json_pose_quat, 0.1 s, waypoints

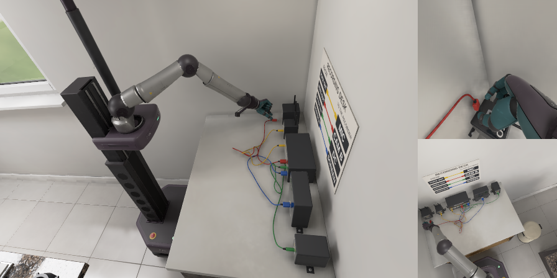R 724 324 42, 72 -16 -68, 2 98 -21, 18, tips 15 24 124, 15 69 125, 7 44 75, -10 40 66, -21 39 60. Base. Camera 694 -759 911, -24 70 -68, 97 16 -18
{"arm": {"position": [0.724, 0.324, 0.042], "rotation": [0.387, -0.033, 0.916, -0.099], "gripper": 0.018, "thumb": [0.015, 0.024, 0.124], "index": [0.015, 0.069, 0.125], "middle": [0.007, 0.044, 0.075], "ring": [-0.010, 0.040, 0.066], "little": [-0.021, 0.039, 0.060]}, "base": [0.000, 0.000, 0.000]}

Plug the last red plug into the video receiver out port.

{"arm": {"position": [0.730, 0.324, 0.032], "rotation": [0.389, -0.040, 0.913, -0.115], "index": [0.015, 0.070, 0.125], "little": [-0.021, 0.039, 0.059]}}
